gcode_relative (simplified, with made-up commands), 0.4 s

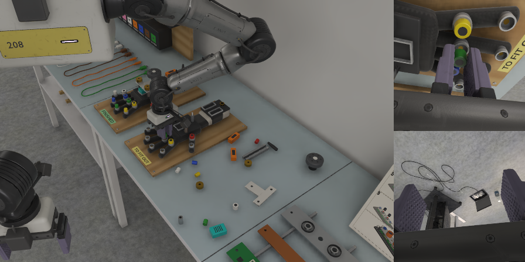R 518 13 336, 0 0 -100, 0 100 0, 94. L -59 261 68, 0 0 -100, 55 -83 0, 16. Base. Camera 936 260 958, -74 8 -67, 12 99 -1

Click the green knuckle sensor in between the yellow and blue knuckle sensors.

T2 G91 G1 X0.9 Y-0.1 Z-8.6 A0.0 B0.0 C0.0 S0.0
